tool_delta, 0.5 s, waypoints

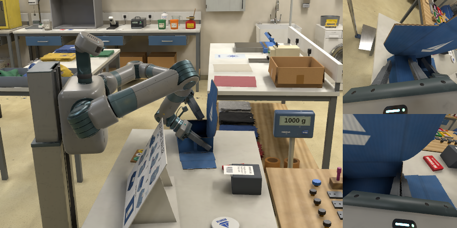R 158 789 1804, 80 58 -16, -18 -2 -98, 2. L 139 724 2031, 46 73 -50, 3 -58 -82, 60. Base. Camera 1617, -1 33 95, 100 2 0

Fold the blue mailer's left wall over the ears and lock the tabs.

R496499502500500498498 L493499520541534531499 B500500500
